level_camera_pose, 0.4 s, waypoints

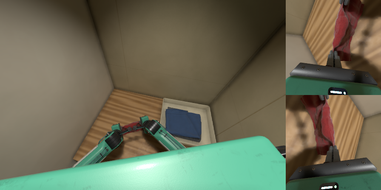R -16 779 346, -36 78 51, -25 -60 76, 2. L -166 777 298, -2 78 62, 25 61 -76, 2. Base. Head -9 52. Camera 905, 0 79 62, 100 0 0
R496695336464578551475440576002 L459694325498578562525561424002 B500500500 E500500

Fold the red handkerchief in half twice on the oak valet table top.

R491692350459571557476431568003 L453692337493571570525570433005 B500499500 E501501
